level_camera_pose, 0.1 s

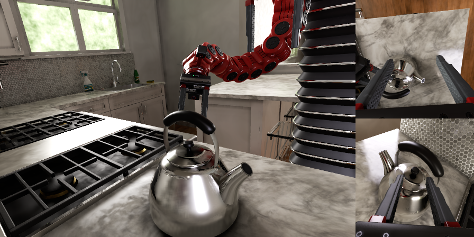R 22 132 445, -16 48 -86, -98 -17 9, 42. L 209 -7 469, 0 100 0, 77 0 -63, 80. Camera 326, -3 29 96, 100 9 0
R505533361484548414402483509042 L552498367500600500577500437080

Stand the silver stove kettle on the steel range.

R505530360492548413405469491042
